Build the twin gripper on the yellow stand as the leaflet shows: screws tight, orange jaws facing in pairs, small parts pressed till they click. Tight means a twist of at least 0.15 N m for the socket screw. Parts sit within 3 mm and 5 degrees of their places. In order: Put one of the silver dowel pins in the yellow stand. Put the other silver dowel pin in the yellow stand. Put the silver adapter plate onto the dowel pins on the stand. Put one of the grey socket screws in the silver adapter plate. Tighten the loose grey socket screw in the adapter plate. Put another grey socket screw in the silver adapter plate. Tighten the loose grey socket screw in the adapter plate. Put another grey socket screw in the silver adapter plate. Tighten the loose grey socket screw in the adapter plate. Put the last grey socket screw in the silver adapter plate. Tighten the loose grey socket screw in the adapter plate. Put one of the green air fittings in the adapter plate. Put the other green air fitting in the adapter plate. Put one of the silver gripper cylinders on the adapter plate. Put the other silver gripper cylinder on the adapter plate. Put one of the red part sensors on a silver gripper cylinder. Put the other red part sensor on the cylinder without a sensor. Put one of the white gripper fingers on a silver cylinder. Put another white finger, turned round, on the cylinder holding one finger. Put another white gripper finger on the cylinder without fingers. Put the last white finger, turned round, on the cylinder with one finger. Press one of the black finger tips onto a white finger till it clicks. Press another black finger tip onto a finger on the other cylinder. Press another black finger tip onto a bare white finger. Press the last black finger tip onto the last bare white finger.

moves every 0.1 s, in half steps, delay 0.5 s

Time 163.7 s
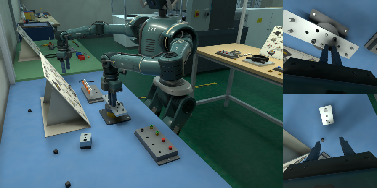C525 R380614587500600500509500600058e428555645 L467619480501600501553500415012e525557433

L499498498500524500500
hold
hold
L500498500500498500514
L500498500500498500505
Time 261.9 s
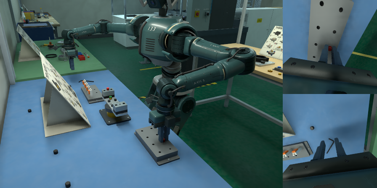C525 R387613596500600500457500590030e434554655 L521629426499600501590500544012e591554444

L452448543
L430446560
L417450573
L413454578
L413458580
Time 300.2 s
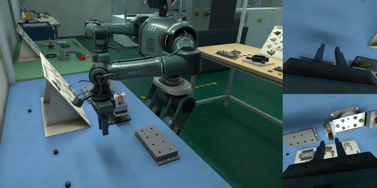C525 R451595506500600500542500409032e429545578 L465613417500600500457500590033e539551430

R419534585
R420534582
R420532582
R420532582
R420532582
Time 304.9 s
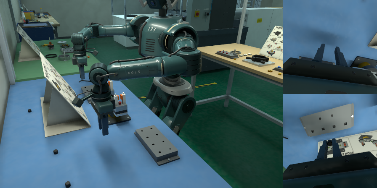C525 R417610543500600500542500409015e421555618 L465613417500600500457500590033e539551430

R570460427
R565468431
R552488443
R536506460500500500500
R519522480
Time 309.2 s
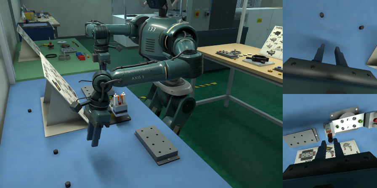C525 R452594505500600500542500409023e429546576 L456615400476596484444500583033e541554430

R461522614 L495532489
R460522612 L499520498499500502500
R462522611
R463522613
R461522614e537508625
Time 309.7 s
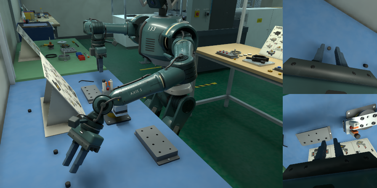C525 R444594529500600500542500409023e422547600 L443621377454576454429500571033e535559431

R459522615500500500500e551502621
R460522612
R462522611
R464524609
R468530595
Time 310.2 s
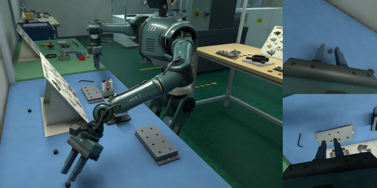C525 R434599560500600500542500409023e424552634 L443626375453574452428499570033e534561432

R474534575
R481534549
R489530526
R497518509
hold
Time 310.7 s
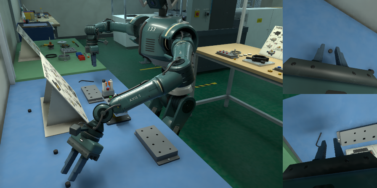C525 R424606591500600499542499409023e441553664 L443626375453574452428499570033e534562432

R500500500
R500500500
L498502501
L494510502
L492518502
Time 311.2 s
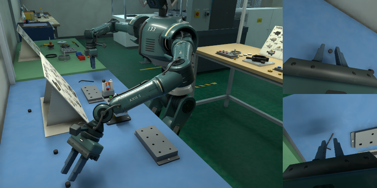C525 R420613603500600500543500409023e450554672 L443626375453574452428499570033e534562432

L490528503
L489534503
L492530502
L498524501498500501468
L500512500
hold
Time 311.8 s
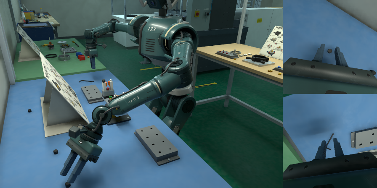C525 R420614603500600500542500409023e450554672 L442628376453574452428499570033e532563432

L500500500
hold
hold
hold
L500498500
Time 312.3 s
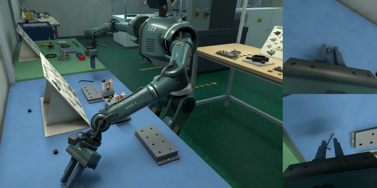C525 R420613603500600500542500409023e450554672 L440635376452573451428500570019e529566433

L500494500
L502482506500502500500
L505470515500506500500
L512454540502516499500
L518442568502528499500e569462486
L525440591500538500500e587462491
L532444605500546500500e591470496
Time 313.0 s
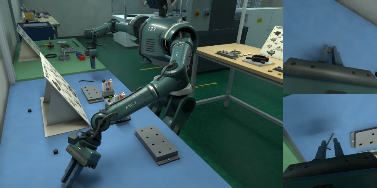C525 R420614603500600500542500409023e450554672 L440634376453573451428500570015e529566433

L534448613502548499500e582476501
L532448614502548499500
L532446616502548499500
L533446617502550499500
L535446617502550499500
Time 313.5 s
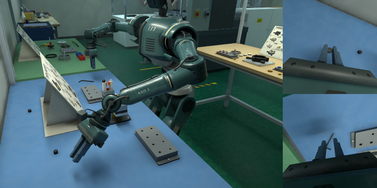C525 R420613603500600500542500409023e450554672 L444621390444573461443500582015e544558430

L534446615501548502500
L537446616502548501500
L536446614502548499500
L536450612502548499500
L535458609502546499500
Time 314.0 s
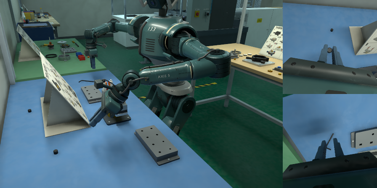C525 R420614603500600500542500409023e450554672 L454607421433574489484500599015e565553432

L529476589500538500500
L524496566500528500500
L513518538502516499500
L504528513502508499500
L501520504
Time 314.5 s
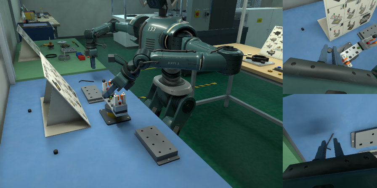C525 R420614603500600500542500409023e450554672 L465591454436573522532499595015e575552436

L500508500
hold
hold
L500500500
hold
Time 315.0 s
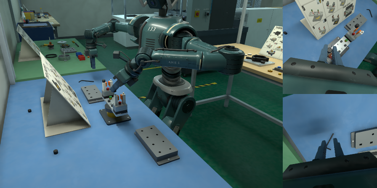C525 R420614603500600500542500409023e450554672 L470593466441573534549499587015e577552436

hold
L504500501
L508504500498498501500
L506512500
L502520499
L498522501
L498522501
L499520502
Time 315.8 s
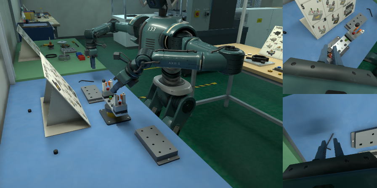C525 R420614603500600500542500409023e450554672 L470593466441573534548499588015e577552436

hold
L502502499
L504494499
L502492499
hold
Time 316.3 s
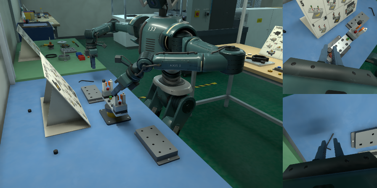C525 R420613603500600500542500409023e450554672 L470597466439573533548500588015e578552437

hold
hold
L500506500
L500510500500500500514
L500508500500500500508
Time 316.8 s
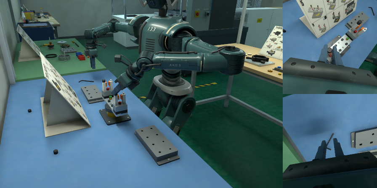C525 R420614603500600500542500409023e450554672 L471596466440573533548500588015e578552437

hold
hold
L500498500
L500494500
L500488500
L500480500
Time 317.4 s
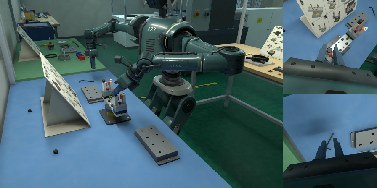C525 R420613603500600500542500409023e450554672 L471597466440573533548500588027e578552437

L498476499
L488474489500496500500
L476478476500488500509
L453498456499476498500
L433520437499466496500
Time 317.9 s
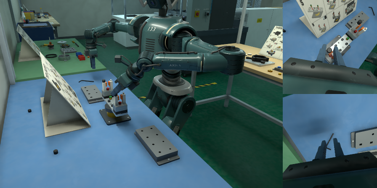C525 R420614603500600500542500409023e450554672 L471596466440573533548500588023e578552437

Re498500501 L421536424499460496500e431500479
L417544416499456496500e423500479
L414546415499454496500e418502483
L414550415499454496500
L416548415499454496500
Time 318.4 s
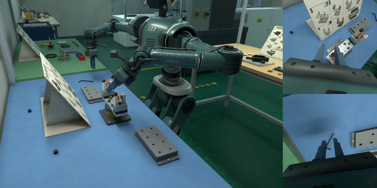C525 R420613603500600500542500409023e450554672 L467591463438573529542500591031e574552435

L417550416499454498500
L419550418499456498500
L425552422501458498500e402518515
L439554437501464498500e418518518
L457554454499474498500e437522519
